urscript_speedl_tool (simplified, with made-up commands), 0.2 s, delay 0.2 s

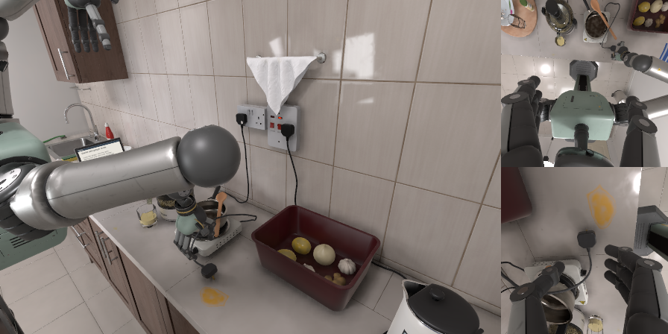R -186 549 655, 10 98 15, -72 17 -67, 62, tips 0 -40 145, 23 39 146, 0 39 146, -23 39 146. L -412 -35 767, 0 100 0, 74 0 -68, 126, tips 0 76 145, 23 -74 147, 0 -74 147, -23 -74 147. Camera 698, -2 41 91, 100 5 0

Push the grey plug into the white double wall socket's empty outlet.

right: speedl(in_tool([0.007, 0.003, 0.008, 0.03, 0.11, 0.04]), a=5)
right: rq_move(130)
right: set_thumb([0.000, 0.000, 0.000])
right: set_index([0.000, 0.000, 0.000])
right: set_middle([0.000, 0.000, 0.000])
right: set_ring([0.000, 0.000, 0.000])
left: speedl(in_tool([0.000, 0.000, 0.000, 0.00, 0.00, 0.00]), a=5)
left: rq_move(0)
left: set_thumb([0.000, 0.000, 0.000])
left: set_index([0.000, 0.000, 0.000])
left: set_middle([0.000, 0.000, 0.000])
left: set_ring([0.000, 0.000, 0.000])
